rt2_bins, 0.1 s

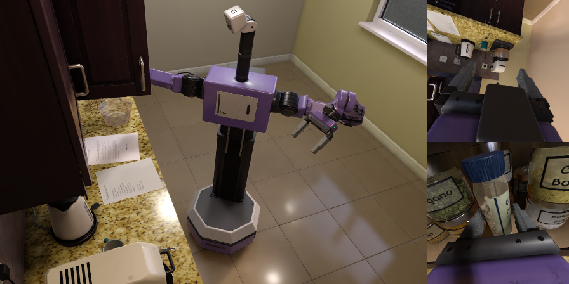R 382 -763 1474, 56 -79 -24, -81 -58 0, 64. L 450 311 1330, 57 -53 -63, 69 72 2, 94. Camera 1444 147 2147, -73 -14 -67, -24 97 6

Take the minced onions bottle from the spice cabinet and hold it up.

0 128 128 128 128 128 128 82 128 128 128 128 128 128 0
